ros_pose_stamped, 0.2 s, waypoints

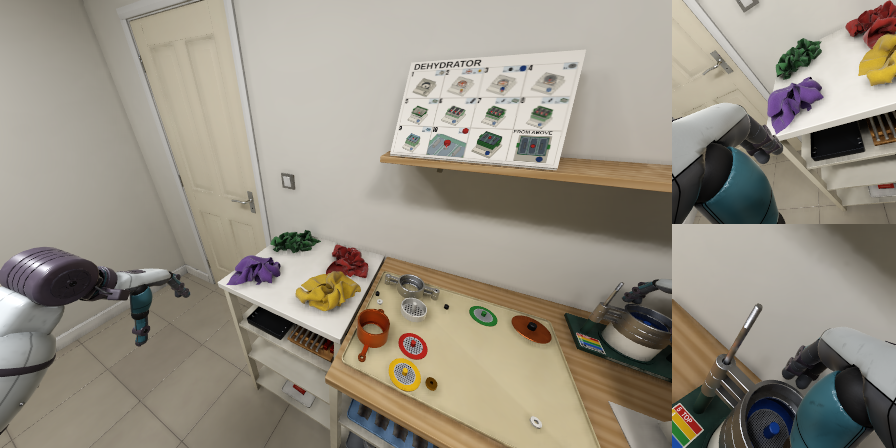R 783 -746 152, 7 -1 -100, 100 2 7, 115, tips 21 -10 153, 33 126 154, 9 125 154. L 418 551 211, 0 0 -100, -98 -18 0, 119, tips 21 14 152, 30 -130 154, 6 -130 154. Base. Camera 136 22 683, 86 22 -47, 25 -97 0
right_pose: {position: {x: 0.7833, y: -0.7464, z: 0.1522}, orientation: {x: 0.701, y: 0.712, z: 0.021, w: 0.028}}
right_gripper: {position: 0.1151}
right_thumb: {thumb_x: 0.0213, thumb_y: -0.0096, thumb_z: 0.1531}
right_index: {index_x: 0.0333, index_y: 0.1264, index_z: 0.1541}
right_middle: {middle_x: 0.0091, middle_y: 0.1254, middle_z: 0.1544}
left_pose: {position: {x: 0.4184, y: 0.5512, z: 0.2113}, orientation: {x: -0.767, y: 0.642, z: 0.001, w: 0.002}}
left_gripper: {position: 0.1190}
left_thumb: {thumb_x: 0.0214, thumb_y: 0.0135, thumb_z: 0.1519}
left_index: {index_x: 0.0299, index_y: -0.1296, index_z: 0.1536}
left_middle: {middle_x: 0.0058, middle_y: -0.1301, middle_z: 0.1545}
base: {forward: 0.0000, left: 0.0000, turn_left: 0.000}

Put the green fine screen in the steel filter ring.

right_pose: {position: {x: 0.7846, y: -0.7286, z: 0.1805}, orientation: {x: 0.701, y: 0.712, z: 0.021, w: 0.029}}
right_gripper: {position: 0.1062}
right_thumb: {thumb_x: 0.0213, thumb_y: -0.0041, thumb_z: 0.1531}
right_index: {index_x: 0.0333, index_y: 0.1204, index_z: 0.1542}
right_middle: {middle_x: 0.0091, middle_y: 0.1199, middle_z: 0.1544}
left_pose: {position: {x: 0.4182, y: 0.5514, z: 0.2115}, orientation: {x: -0.767, y: 0.642, z: 0.001, w: 0.002}}
